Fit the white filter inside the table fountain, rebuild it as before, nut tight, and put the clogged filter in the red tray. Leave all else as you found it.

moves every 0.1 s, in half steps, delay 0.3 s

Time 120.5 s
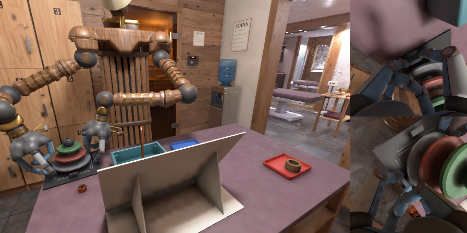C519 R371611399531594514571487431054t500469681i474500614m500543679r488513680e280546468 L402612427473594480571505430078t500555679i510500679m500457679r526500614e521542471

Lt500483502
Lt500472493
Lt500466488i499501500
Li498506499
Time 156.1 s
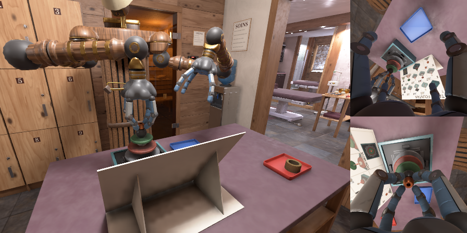C519 R469562406499600500532500595035t500473679i528500679m500527678r473500678e365497411 L528540450470594483582534546196t500610679i610500679m500390679r390500678e587515550

R496498501498410500500e504502499
R496498503498410500500
R498498502500410500500e504502499
R498498500500410500500
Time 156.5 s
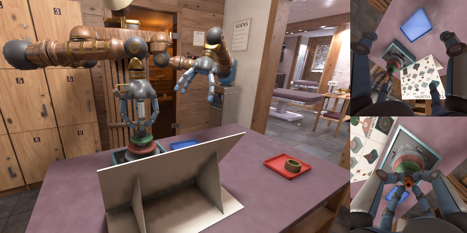C519 R469562406500600500471500596035t500473679i528500679m500527678r473500678e365497411 L529540450470594483582534546196t500610679i610500679m500390679r390500678e587515550

R498498500500408500500e504500499
R496498503500418500500
R496498503500452500500
hold
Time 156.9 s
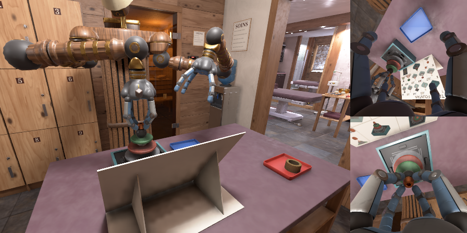C519 R469562406500600500416500554035t500473679i528500679m500527678r473500678e365497411 L529540450470594483582534546196t500610679i610500679m500390679r390500678e587515550

hold
hold
Rt500505500i496500500m500496500r504500500
hold
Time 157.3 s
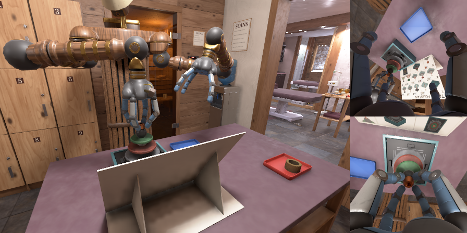C519 R469562406500600500401500517035t500473679i528500679m500527678r473500678e365497411 L529540450470594483582534546196t500610679i610500679m500390679r390500678e587515550

Rt500505500i495500500r504500500
Rt500500501i495500500m500496500r504500500
R496498501500502500500t500499500i495500500m500496500r504500500
R496498501500508500500t500508496i491500495m500491495r509500495
R496500501500540498500t500516491i481500488m500482489r519500489e502500498
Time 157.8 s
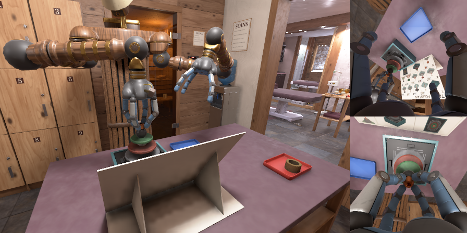C519 R469562406500600500402500517027t500477679i524500679m500524678r476500678e365497411 L529540450470594483582534546196t500610679i610500679m500390679r390500678e587515550

R498500502500576498500t500521487i473501482m500475483r527500482
R496496503500590500500t500519489i475500484m501475485r526499484e506500499
R496496503500592500500r525499484
R496496503500592500500m501476485e506500499
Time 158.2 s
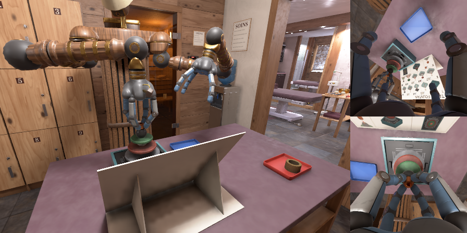C519 R469562406500600500405500531023t500478678i521500678m499521678r479500678e365497411 L529540450470594483582534546196t500610679i610500679m500390679r390500678e587515550

R496496503500592500500
R496496503500590500500e506500499
R496496501500590500500
R496496501500592500500e506500499
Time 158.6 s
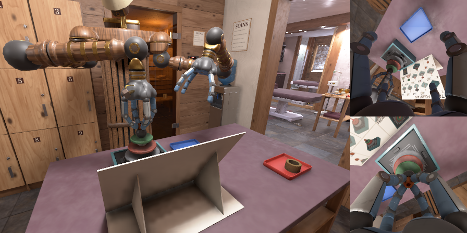C519 R469562406500600500448500585022t500479678i521500678m499521677r479500677e365497411 L529540450470594483582534546196t500610679i610500679m500390679r390500678e587515550

R496496503500592500500
R496496503500590500500e504500499
R496496501500590500500
R496496501500592500500e504498499
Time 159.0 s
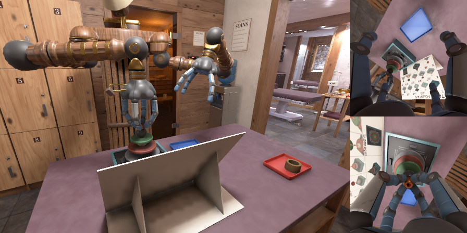C519 R469562406500600500516500599022t500479678i521500677m499521677r479500677e365497411 L529540450470594483582534546196t500610679i610500679m500390679r390500678e587515550

R496496503500592500500
R496496503500590500500e504500499
R496496501500590498500
R496496503500590498500e504500499
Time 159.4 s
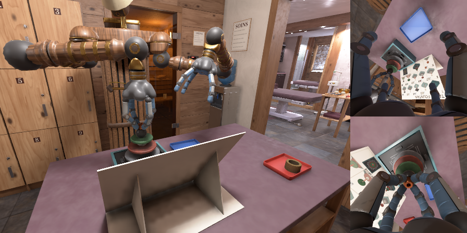C519 R469562406500600500577500564022t500479678i521500677m499521677r479500677e365497411 L529540450470594483582534546196t500610679i610500679m500390679r390500678e587515550

R496496503500592500500
R496496501500592500500e506500499
R496496501500590500500
R496496503500590500500e504500499
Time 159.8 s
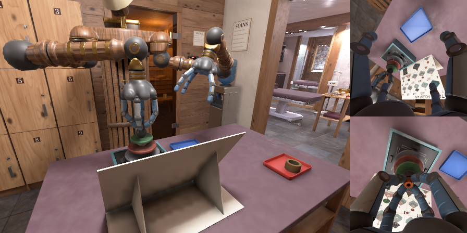C519 R469562406500600500600500499022t500479678i521500677m499521677r479500677e364497411 L529540450470594483582534546196t500610679i610500679m500390679r390500678e587515550

R496496503500592498500i476498485
R496496503500592498500e504500499
R496496503500590500500
R496496503500590500500e506498499
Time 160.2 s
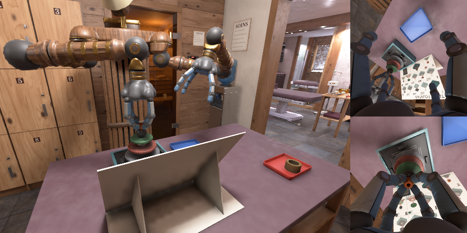C519 R469562406499600500575500434022t500479678i521500677m499521677r479500677e365497411 L529540450470594483582534546196t500610679i610500679m500390679r390500678e587515550

R496496503500590498500
R496496503500590498500e504500499
R496496503500592500500
R496496503500592500500e506498499
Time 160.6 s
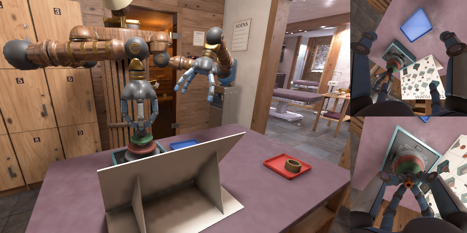C519 R469562406500600500514500401022t500479678i521500677m499521677r479500677e365496411 L529540450470594483582534546196t500610679i610500679m500390679r390500678e587515550

R496496503500582500500
R496496503500548500500
hold
hold
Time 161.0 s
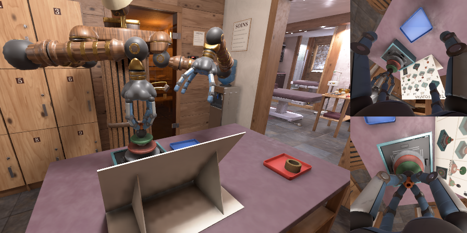C519 R469563406500600500446500416022t500479678i521500677m500521677r479500677e365496411 L529540450470594483582534546196t500610679i610500679m500390679r390500678e587515550

Rt500517490m500477486r524498485
Rt500508496i488499494m500489494r512499494
Rt500499500i500500501m501500500r500501500
Ri501500500m500501500r499500500
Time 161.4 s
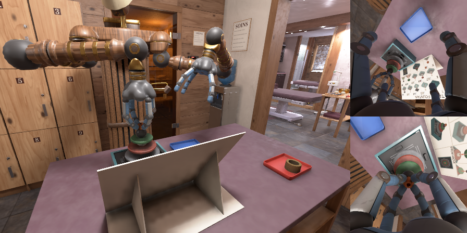C519 R469563406500600500430500429022t500479678i521500678m499521677r479500677e365497411 L529540450470594483582534546196t500610679i610500679m500390679r390500678e587515550

R496498501500492500500t500499500i501500500m500501500r499500500
R496498501500458500500t500498499i501500498m500501499r498500499e504500499
R498498500500424500500t500498499i502500499m500502499r498500499
R498498502500410500500m500502500r498500500e504502499
R496500503500408500500t500499500m500501500
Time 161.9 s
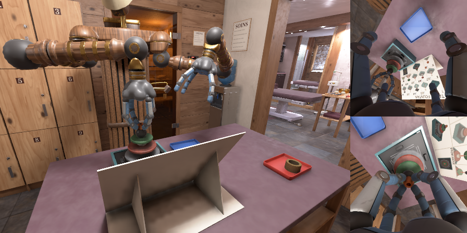C519 R469562406500600500435500424027t500477678i524500679m500523678r477500678e365497411 L529540450470594483582534546196t500610679i610500679m500390679r390500678e587515550

R496498501500408500500e504502499
R498498500500410500500
R498498500500410500500t500498501i501500501m500502501r498500501e504502499
R496500503500410500500i502500501
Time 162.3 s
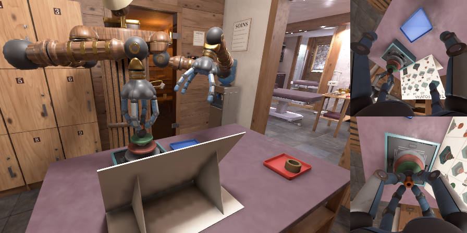C519 R469562406500600500499500400030t500475678i525500678m500525677r475500678e365497411 L529540450470594483582534546196t500610679i610500679m500390679r390500678e587515550

R496498503500410500500m500503502r498500501e504502499
R498498502500408500500
R498498500500408500500r499500500e506500499
R496498503500410500500t500499500i501500500
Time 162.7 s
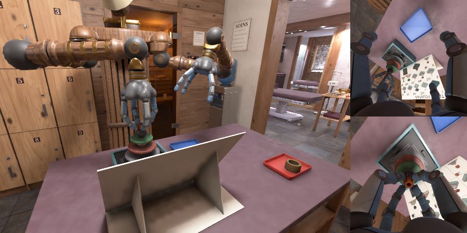C519 R469562406500600500564500423033t500473678i526500678m500526678r474500678e365497411 L529540450470594483582534546196t500610679i610500679m500390679r390500678e587515550

R496498503500410500500r499500500e504502499
R498500500500410500500
R498498500500410500500e506502499
R496498503500410500500
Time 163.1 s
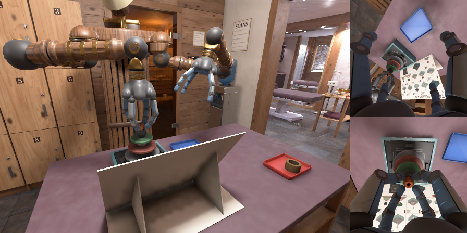C519 R469562406500600500599500483035t500472678i527500679m500528679r473500679e365497411 L529540450470594483582534546196t500610679i610500679m500390679r390500678e587515550

R496498503498410500500e504500499
R496498503500408500500
R498498500500408500500e504500499
R498500500500410500500
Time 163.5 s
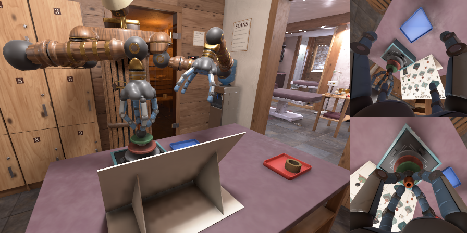C519 R469562406500600500586500551036t500472678i528500679m500528679r472500679e365497411 L529540450470594483582534546196t500610679i610500679m500390679r390500678e587515550

R496498503500410500500e504500499
R496498503500410500500
R496498501500410498500e502502498
R498498502500410498500
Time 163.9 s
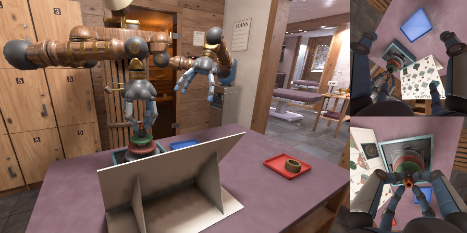C519 R469562406499600500532500595036t500472678i528500679m500528679r472500679e365497411 L529540450470594483582534546196t500610679i610500679m500390679r390500678e587515550

R496498503498408500500e504502499
R496498503498408500500
R498498500500410500500e504500499
R498500500500410500500
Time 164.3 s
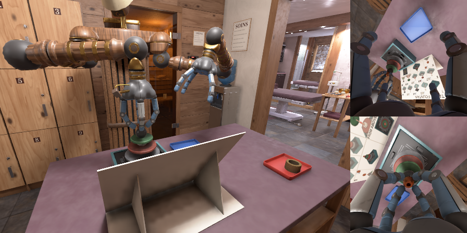C519 R469562406500600500462500593036t500472678i528500679m500528679r472500679e365497411 L528540450470594483582534546196t500610679i610500679m500390679r390500678e587515550

R496498501500410500500e504502499
R496498503500418500500
R496498503500452500500
hold
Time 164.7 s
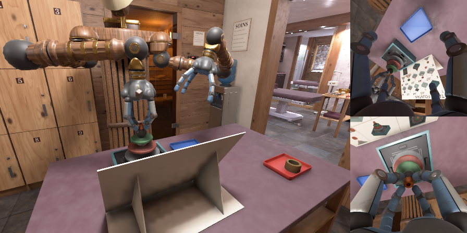C519 R469562406500600500411500546036t500472678i528500679m500528679r472500679e365497411 L529540450470594483582534546196t500610679i610500679m500390679r390500678e587515550

R498498500
hold
Rt500503500i497500500m500496500r503500500
Rt500504500i496500500m500494500r505500500
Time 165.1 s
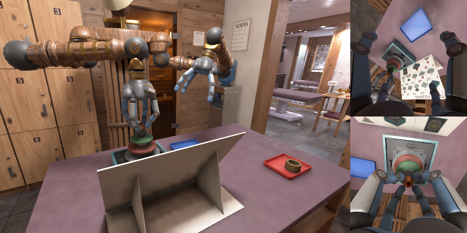C519 R469562406500600500401500517036t500472678i528500679m500528679r472500679e365497411 L529540450470594483582534546196t500610679i610500679m500390679r390500678e587515550

Rt500504500i496500500
Rt500504500i495500500m500495499r505500500
Rt500499500i495500500m500499499r501500500
Rt500504498i493500497m500491496r508500496
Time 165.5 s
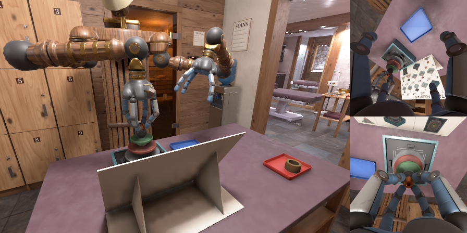C519 R469562406500600500402500518029t500475678i525500679m500524679r475500679e365497411 L529540450470594483582534546196t500610679i610500679m500390679r390500678e587515550

R496500503500510500500t500512493i484500490m500480489r518500489
R498500502500546498500t500514493i481500488m500478488r521500488e502498500
R498498500500578498500m500480489r519500489
R498496500500590500500t500514492i480500488m500478487r521499488e506500499
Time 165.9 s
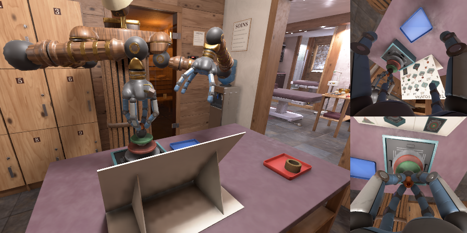C519 R469562406500600500402500519026t500476678i522500679m500522679r477500679e365497411 L529540450470594483582534546196t500610679i610500679m500390679r390500678e587515550

R498496500500592500500t500516491i478500486m500475485r524499486
R498496500500592500500t500518490i475500484m500472483r526499484e504500499
R496496501500592500500r527499484
R498496500498590500500e504500499
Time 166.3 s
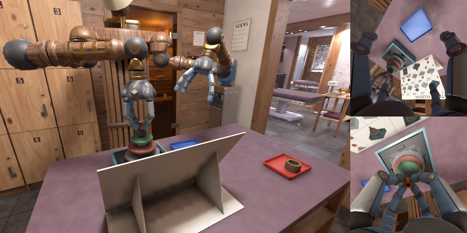C519 R469562406500600500428500570024t500478678i522500678m500521678r478501678e365497411 L528540450470594483582534546196t500610679i610500679m500390679r390500678e587515550

R498496500498590500500
R496496501500592500500e504500499
R496496501500592498500
R496496501500590500500e504498499
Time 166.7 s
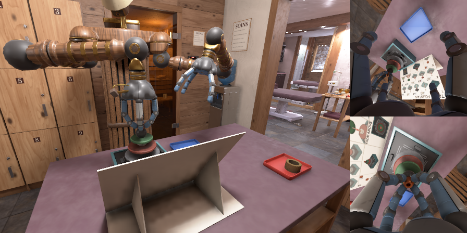C519 R469563406500600500482500598023t500478678i521500678m499521678r479500678e365497411 L529540450470594483582534546196t500610679i610500679m500390679r390500678e587515550

R496496501500590500500
R496496501500592500500e506500499
R496496501500592500500
R496496501500590500500e506500499
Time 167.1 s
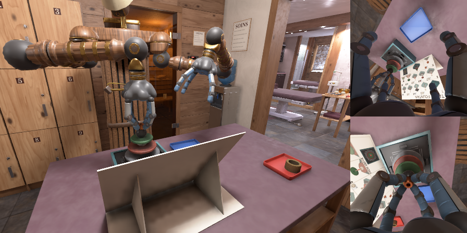C519 R469563406500600500551500586023t500478678i521501678m499521678r478500678e365497411 L529540450470594483582534546196t500610679i610500679m500390679r390500678e587515550

R496496501500590500500
R496496501500592500500e506500499
R496496501500592500500i475498484m502472483r526501484
R496496501500590500500e506500499
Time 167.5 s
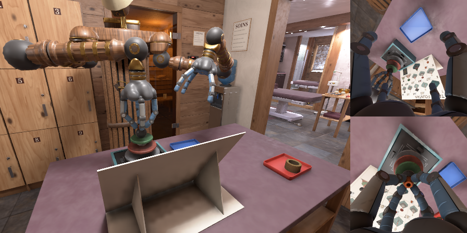C519 R469563406500600500595500532023t500478678i521501678m499521678r479500678e365497411 L529540450470594483582534546196t500610679i610500679m500390679r390500678e587515550

R496496501500590500500
R494496503500592500500e504500499
R494496503500592500500
R496496503500590500500e504500499
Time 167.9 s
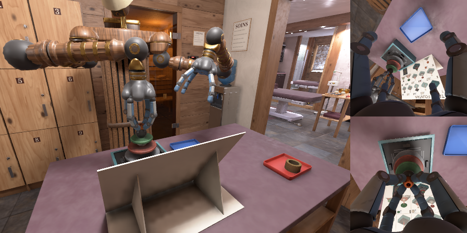C519 R469563406500600500589500455023t500478678i522501678m499521678r479499678e365497411 L529540450470594483582534546196t500610679i610500679m500390679r390500678e587515550

R496496503500590498500
R496496503500590498500i475497484r526502484e502500498
R496496503500590500500
R496496503500592500500e506500499
